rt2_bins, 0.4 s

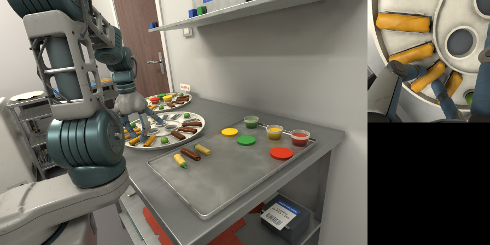R 391 188 30, 0 0 -100, 33 -94 0, 19, tips 0 -19 158, 118 0 143, 0 20 158, -118 0 144. Base. Camera 187 -472 320, 48 80 -37, 82 -56 -14

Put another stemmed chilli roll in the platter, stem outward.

0 132 96 151 128 128 165 215 128 127 128 131 128 125 128 128 128 124 128 126 128 128 128
